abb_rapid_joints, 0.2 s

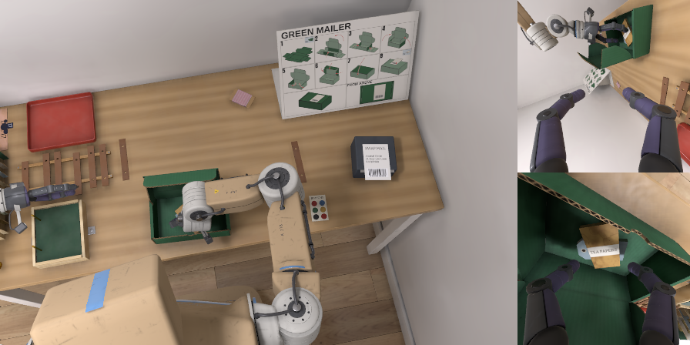R joints 77 12 -103 101 -66 -36 63, 391 -72 58, 35 14 -93, -36 93 1, 74, tips 0 -45 146, 0 45 146. L joints 72 59 -83 86 -32 47 38, 447 202 251, 10 -94 -33, 19 35 -92, 57, tips 0 37 146, 0 -36 147. Torso joints 555. Base. Camera -24 -195 1438, 34 -6 -94, -18 -98 0
T_ROB_R: MoveAbsJ [77.2,11.8,-103.0,100.6,-66.2,-35.8,62.6], vmax, fine, tool0;
T_ROB_R: g_MoveTo 73.8;
T_ROB_R: Set_thumb [0.0,-45.3,145.8];
T_ROB_R: Set_index [0.0,45.1,146.4];
T_ROB_L: MoveAbsJ [72.0,58.9,-83.0,86.3,-32.2,47.2,37.7], vmax, fine, tool0;
T_ROB_L: g_MoveTo 57.1;
T_ROB_L: Set_thumb [0.0,37.2,145.8];
T_ROB_L: Set_index [0.0,-36.5,146.6];
Set_torso [555.1];
Set_base [0.0,0.0,0.0];

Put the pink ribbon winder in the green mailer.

T_ROB_R: MoveAbsJ [81.3,17.0,-98.7,110.5,-70.4,-30.4,70.8], vmax, fine, tool0;
T_ROB_R: g_MoveTo 73.7;
T_ROB_R: Set_thumb [0.0,-45.9,145.7];
T_ROB_R: Set_index [0.0,45.4,146.4];
T_ROB_L: MoveAbsJ [72.0,58.9,-83.0,86.4,-32.2,47.1,37.8], vmax, fine, tool0;
T_ROB_L: g_MoveTo 57.6;
T_ROB_L: Set_thumb [0.0,37.4,145.8];
T_ROB_L: Set_index [0.0,-36.9,146.6];
Set_base [0.0,0.1,0.0];
